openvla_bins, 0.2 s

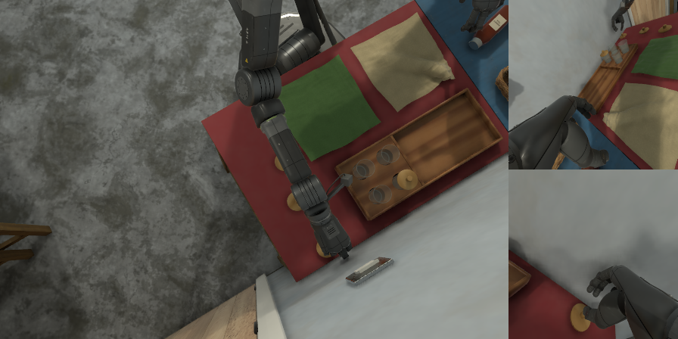R 225 199 1178, 13 37 92, 52 76 -38, 24, tips 14 28 125, 24 66 125, 7 66 125, -10 40 66, -21 39 60. L 572 -424 1164, 0 16 99, -6 -98 16, 68, tips 15 -6 124, 24 -88 125, 6 -88 125, -10 -40 67, -21 -39 60. Base. Camera 2057, 0 -16 -99

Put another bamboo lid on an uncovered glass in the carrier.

119 137 138 127 132 132 63 128 128 128 128 128 128 128 128 128 128 128 128 128 128 128 128 128 128 128 128 128 181 128 128 128 128 128 128 128 128 128 128 128 128 128 128 128 128 128 128
